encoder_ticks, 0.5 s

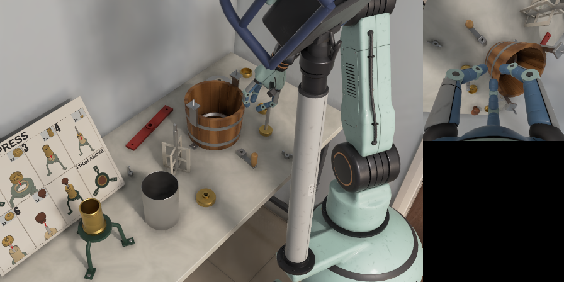R joints 7 10 124 37 38 -65, 398 44 185, 13 35 -93, 86 43 28, 26, tips 0 -21 147, 18 11 147, -18 11 146. Torso joints 279. Base. Camera -568 685 1205, 62 -32 -72, -44 -90 2
2122,2167,3462,2468,2484,1312,26,0,-21,147,18,11,147,-18,11,146,279,0,0,2048

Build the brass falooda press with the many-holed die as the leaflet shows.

2101,2247,3339,2072,2516,1520,26,0,-21,147,18,11,146,-18,10,146,279,0,0,2048
